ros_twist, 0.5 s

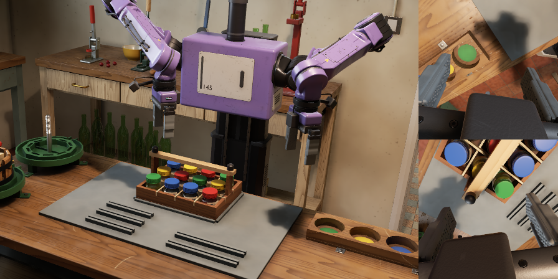R 443 -72 223, 0 0 -100, 72 69 0, 94. L 467 350 242, 0 0 -100, -74 -68 0, 94. Base. Camera 1813 606 789, -87 -34 -36, -38 92 6

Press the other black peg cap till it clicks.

right_twist: {linear: {x: 0.002, y: -0.186, z: 0.028}, angular: {x: 0.00, y: 0.00, z: 0.00}}
right_gripper: {position: 0.094}
left_twist: {linear: {x: 0.000, y: 0.000, z: 0.000}, angular: {x: 0.00, y: 0.00, z: 0.00}}
left_gripper: {position: 0.094}
cmd_vel: {linear: {x: 0.000, y: 0.000}, angular: {z: 0.000}}
